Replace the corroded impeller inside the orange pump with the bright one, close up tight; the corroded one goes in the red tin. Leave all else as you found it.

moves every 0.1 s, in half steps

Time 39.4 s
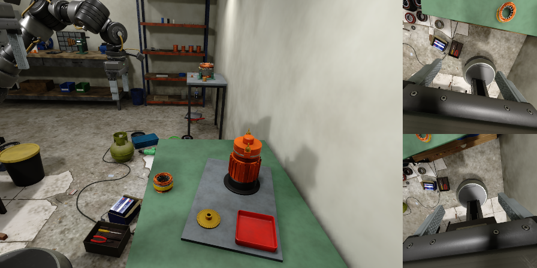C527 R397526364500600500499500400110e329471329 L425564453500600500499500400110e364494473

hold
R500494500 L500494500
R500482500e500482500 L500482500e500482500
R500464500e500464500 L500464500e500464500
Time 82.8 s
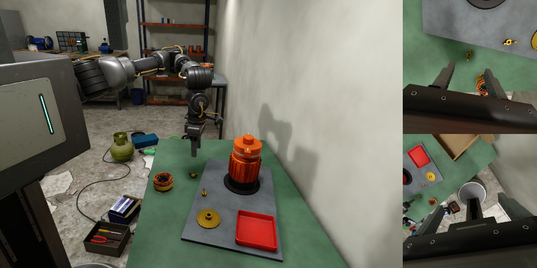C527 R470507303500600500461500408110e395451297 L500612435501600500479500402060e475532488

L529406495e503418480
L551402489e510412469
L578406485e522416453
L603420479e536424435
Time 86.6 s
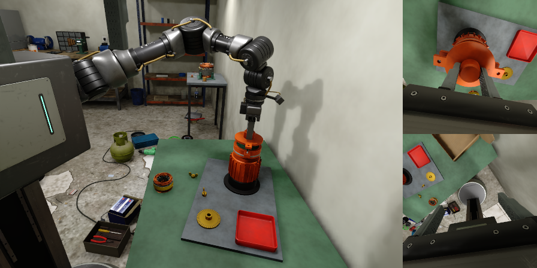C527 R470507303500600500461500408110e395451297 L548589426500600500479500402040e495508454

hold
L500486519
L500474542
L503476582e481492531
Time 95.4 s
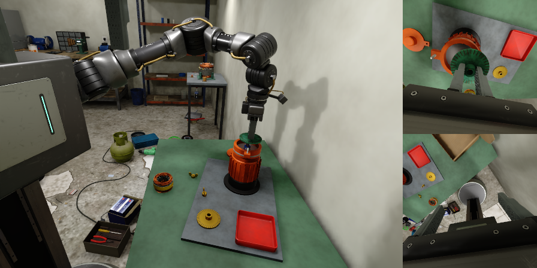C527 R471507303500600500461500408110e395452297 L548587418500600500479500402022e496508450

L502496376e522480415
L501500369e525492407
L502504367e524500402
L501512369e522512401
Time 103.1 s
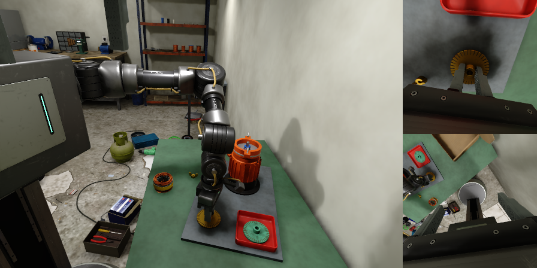C527 R471507303500600500461500408110e395451297 L513642378500600500464500407021e508541429

L498470499e499476502
L498472499e500476504
L500480500e500484504
Le500492500
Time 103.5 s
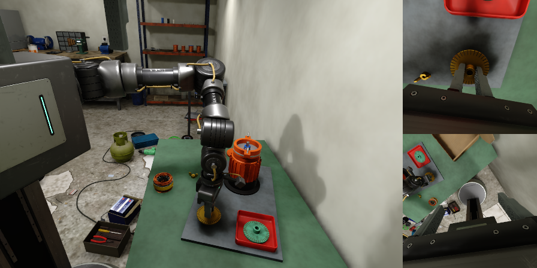C527 R470507303500600500461500408110e395452297 L513637377500600500464500407021e508538430

hold
hold
L498476499
L498448499
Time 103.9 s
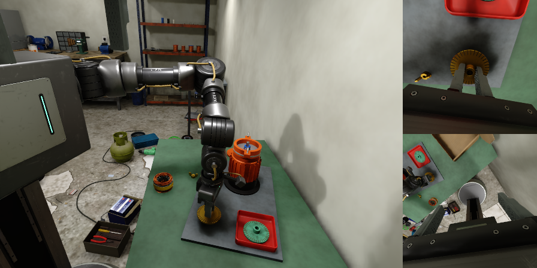C527 R471507303500600500461500408110e395451297 L513636378500600500464500407021e508537430

L502412501
L504392505
L509374512e483420527
L513370520e475404529
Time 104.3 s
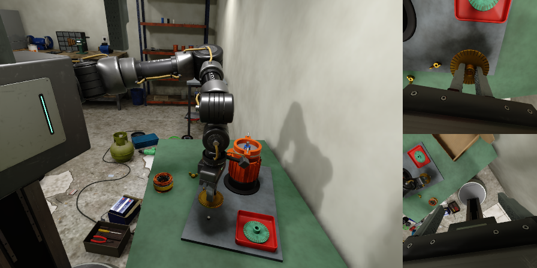C527 R471507303500600500461500408110e395451297 L514617378501600500464500407021e506525434

L524374534e467400534
L535382550e460406541
L549398568e459422547
L561420583e463448552
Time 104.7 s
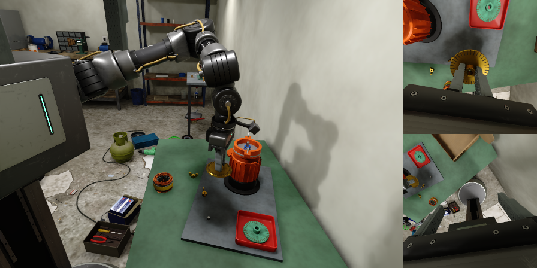C527 R470507303500600500461500408110e395451297 L520595387500600500463500407021e499507442

L572450597e470474552
L577474604e480496547
L577490607e486506538
L577496604e492510528
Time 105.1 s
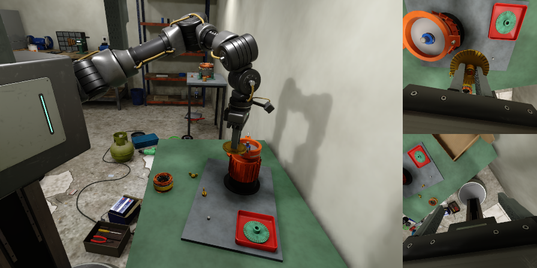C527 R471507303500600500461500408110e395451297 L532588404500600500463500407021e495505451

L570498595e497510517
L561500583e501508506
L548508563
L535512546
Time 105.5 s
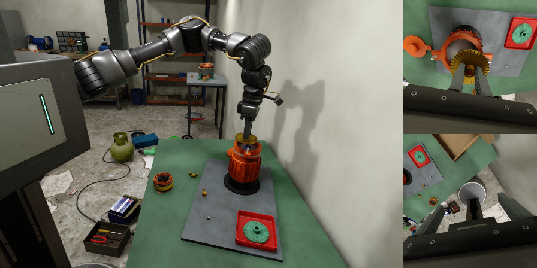C527 R471507303500600500461500408110e395452297 L546588423500600500464500407021e494507454

L518510523
hold
hold
hold
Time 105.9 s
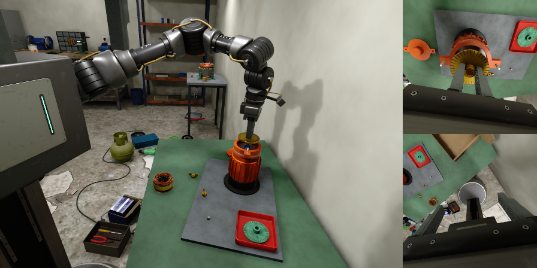C527 R471507303500600500461500408110e395452297 L549590426500600500463500407021e495508454

hold
hold
L500508500
L500518500
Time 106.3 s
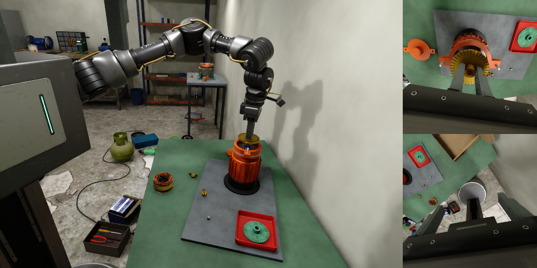C527 R471507303500600500461500408110e395452297 L549590426500600500463500407021e495508454

L498524499
L498522499
L498522499
L500522500
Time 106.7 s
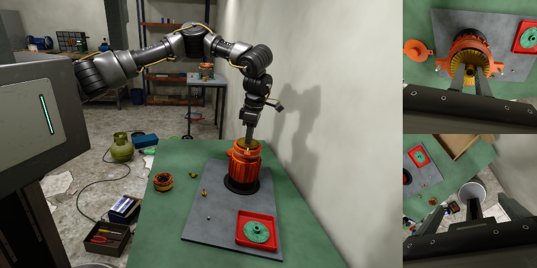C527 R471507303500600500461500408110e395452297 L548596426500600500464500407021e496511454

L500518500
L500512500
hold
hold
hold
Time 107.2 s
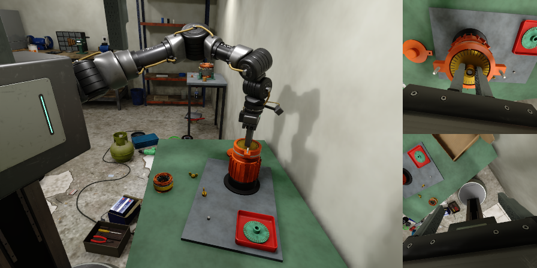C527 R470507303500600500461500408110e395452297 L549598426500600500464500407021e496513454

hold
L498502499500500500513
hold
hold
L500500500
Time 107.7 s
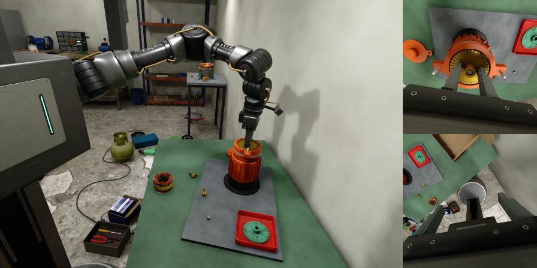C527 R470507303500600500461500408110e395452297 L548598426500600500464500407034e496513454

L500486500
L499464502
L501452524500500500526
L504462566500498500500e482478522
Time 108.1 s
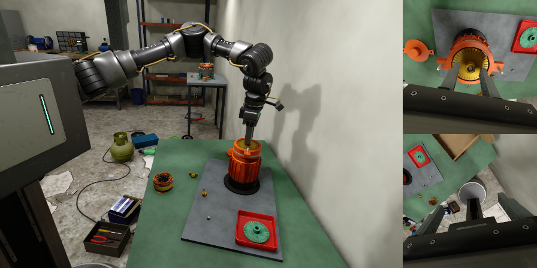C527 R471507303500600500461500408110e395452297 L549594426500600500463500407041e495510455

L507480606500496500500
L507494629500494500500
L507502636500494500500
L508504635502492501500
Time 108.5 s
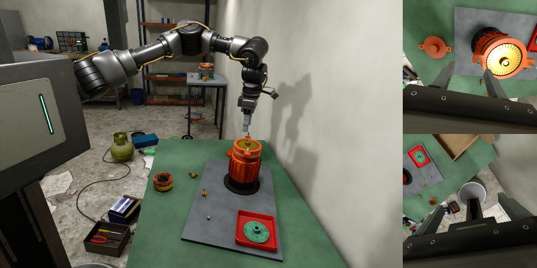C527 R470507303500600500461500408110e395451297 L550590449500600499466500406060e491510463

L509516630502492501500
L507536625502490501500
L507564613500492500500
L507590594501492498500e515574510
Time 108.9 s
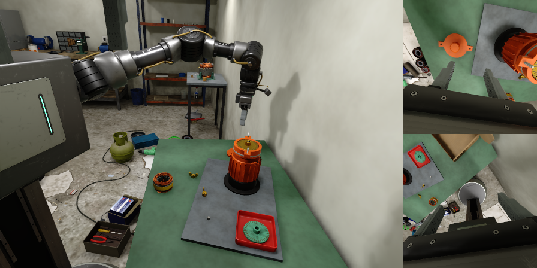C527 R470507303500600500461500408110e395451297 L551597473500600499472499404060e491517466

L506610574501492498500e516592508
L503622552503492499500e517596499
L502620532502492501500e520590491
Re497500501 L501610517501494498500e513584487
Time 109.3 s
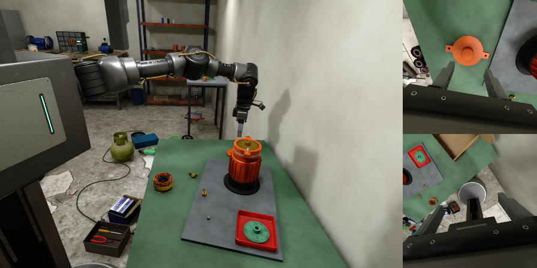C527 R471507303500600500461500408110e395452297 L552619485499600500477500403060e495535465

L502592508e509572489
L500570504501498498500e505550492
L499550502e504532490
hold
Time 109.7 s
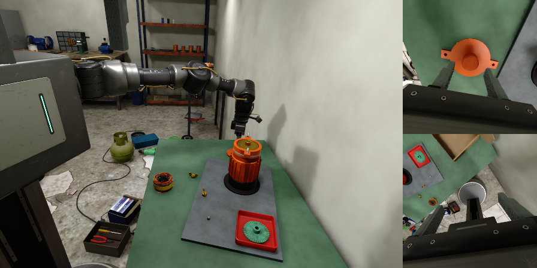C527 R470507303500600500461500408110e394451297 L552633486500600500479500402060e496546463

hold
hold
hold
L500500500
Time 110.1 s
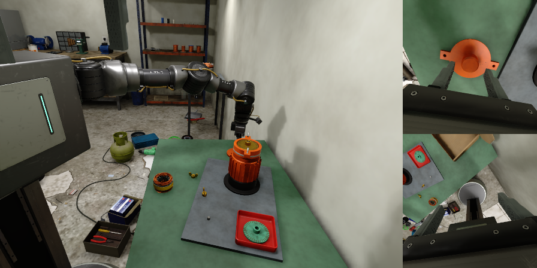C527 R470507303500600500461500408110e394451297 L552635486500600500479500402060e496546463

hold
L500508500
L500520500
L500534500
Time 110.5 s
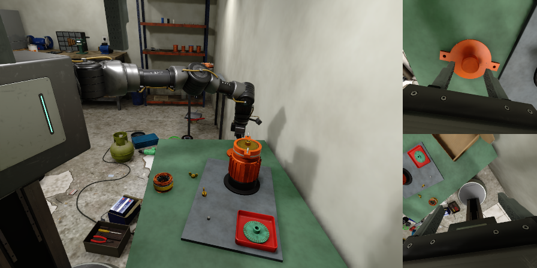C527 R470507303500600500461500408110e394451297 L552636486500600500479500402060e497548462

L500542500
L500538500
L501526498
L500512500
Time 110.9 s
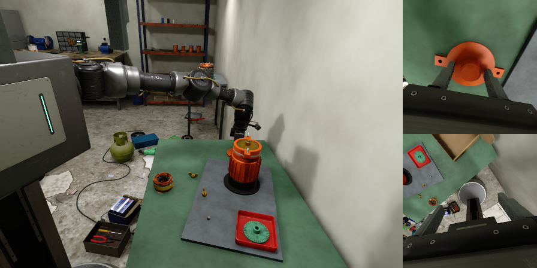C527 R471507303500600500461500408110e394451297 L552643486500600500479500402060e497553460

L498504499
hold
hold
L500500500500500500460
L500500500500500500460
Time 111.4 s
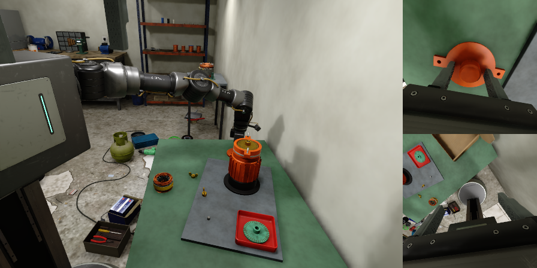C527 R470507303500600500461500408110e394451297 L552644486500600500479500402060e497554460

L500500500500500500460
hold
L500498500500500500460
L500498500500500500490
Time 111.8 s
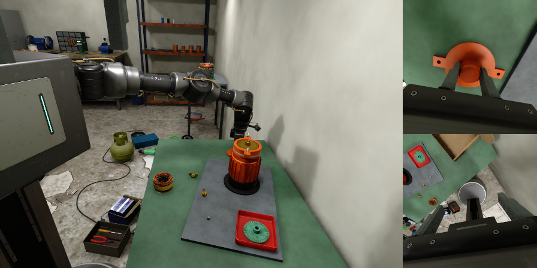C527 R470507303500600500461500408110e394451297 L552644486500600500479500402040e497554460

L500494500500500500490
L500488500500500500490
L500478500
L498468499
L498470499
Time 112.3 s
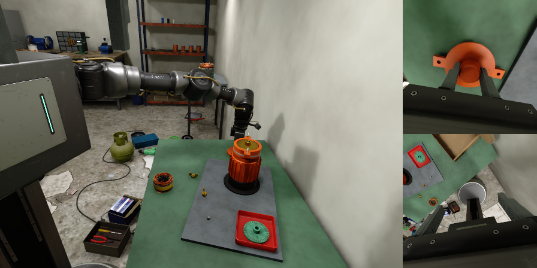C527 R471507303500600500461500408110e394451297 L553642486500600500479500402040e497552461

L498478499
hold
hold
hold
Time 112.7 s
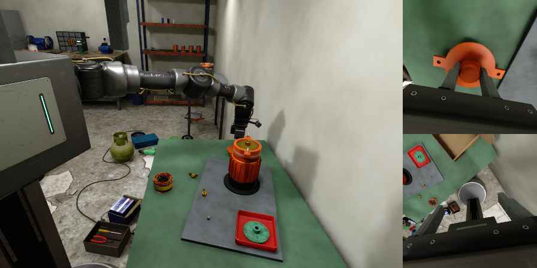C527 R471507303500600500461500408110e394451297 L552639486500600500479500402040e497550461

hold
hold
L497492498
hold
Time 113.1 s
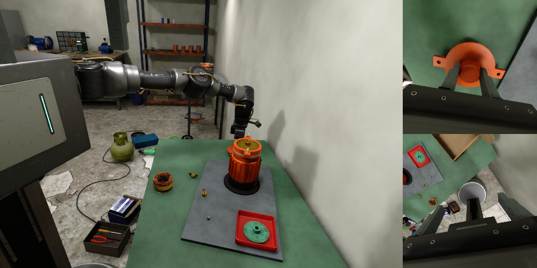C527 R471507303500600500461500408110e394451297 L552639486500600500479500402040e497550461

hold
hold
L501470498
L503440499
L508402498
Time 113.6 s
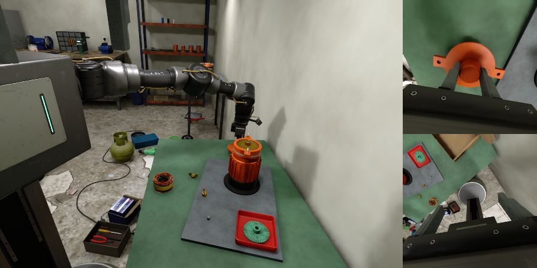C527 R471507303500600500461500408110e394451297 L553635486500600500479500402040e497547463

L511382497
L518366494e521436466
L520360491
L517360473
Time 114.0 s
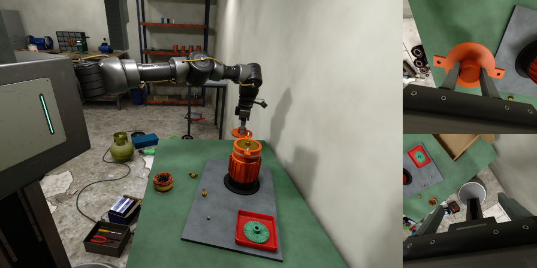C527 R471507303500600500461500408110e394451297 L555611486500600500479500402040e499535457

L513368449501500498500e505420470
L500392420500500500500e482406503
L491418398e462408531
L482446378e459424540
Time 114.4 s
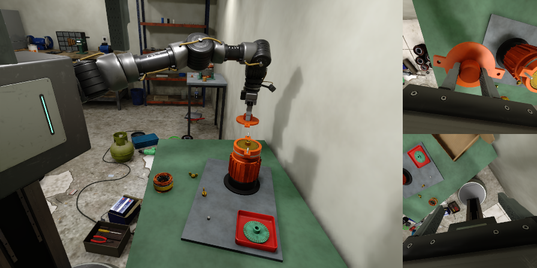C527 R471507303500600500461500408110e394451297 L557592475500600500479500402040e497519456

L477468366e468450529
L474484359e483470513
L473492358e494478494
L474496368e502482482
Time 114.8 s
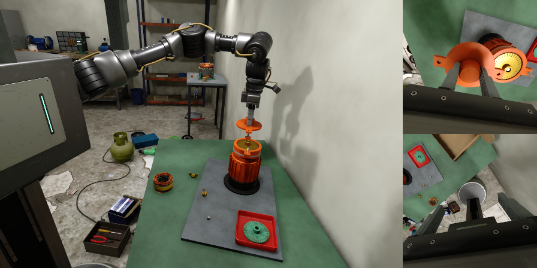C527 R471507303500600500461500408110e394451297 L552587447500600501479501402040e493511460

L476498384e505478473
L480498407e508482472
L484502431e508488476
L490504459e503496488
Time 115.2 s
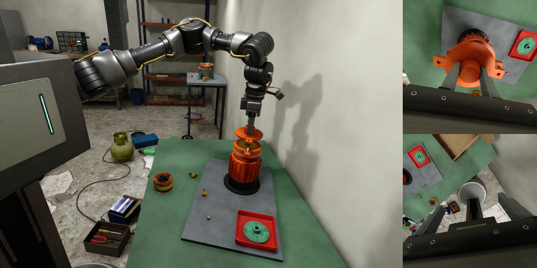C527 R471507303500600500461500408110e394451297 L548587428500600500479500402040e494508455

hold
hold
hold
hold
